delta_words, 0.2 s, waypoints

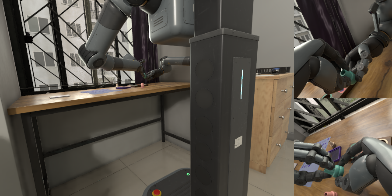R -9 14 1141, -55 30 -78, -74 26 62, 8, tips 16 30 123, 25 64 125, 6 45 64, -14 43 56. L -27 -12 1123, 35 79 51, -1 55 -84, 8, tips 17 -33 123, 25 -60 125, 6 -54 124, -13 -41 58. Base. Camera 854, -1 16 99, 100 5 0

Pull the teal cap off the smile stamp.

R right 0 tipaway 0 close 8t506527489i498473488m500500500r500500500 L right 0 close 8t502483494i499511496m500506497r500500500 B500500500
